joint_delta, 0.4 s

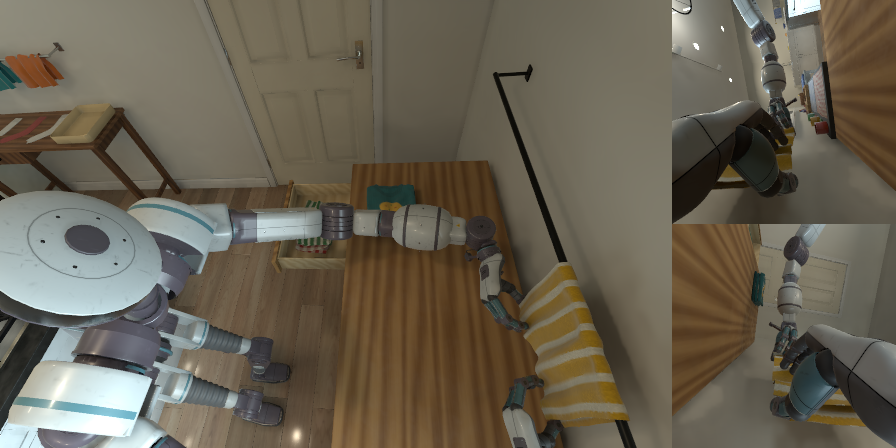R joints 94 27 -62 48 -32 61 26, 994 -75 980, 70 63 -33, -58 77 27, 54, tips 21 21 153, 30 95 155, 6 95 155. L joints 86 26 -40 50 -51 67 31, 991 131 976, 73 -60 -32, 54 80 -26, 54, tips 22 -21 153, 30 -95 155, 6 -96 155. Torso joints 434. Base. Camera 627 -219 1886, -15 57 -81, 99 10 -12

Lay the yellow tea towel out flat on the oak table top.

R492516500536499483509497t500500500i500498500m500498500 L487513500536500486514494t500496500i500503500m500502500 B500500500
